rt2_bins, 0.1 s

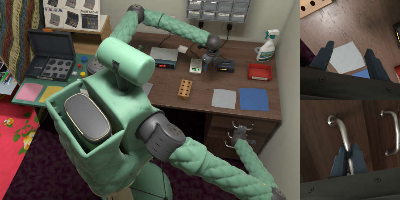R 749 -248 49, 77 34 -55, -43 -37 -82, 12. L 744 114 354, 0 0 -100, 100 0 0, 60. Base. Camera -247 -638 1673, 33 49 -81, 79 -62 -5

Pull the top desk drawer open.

0 127 127 128 127 128 128 255 128 128 128 128 128 128 115 128 128 128
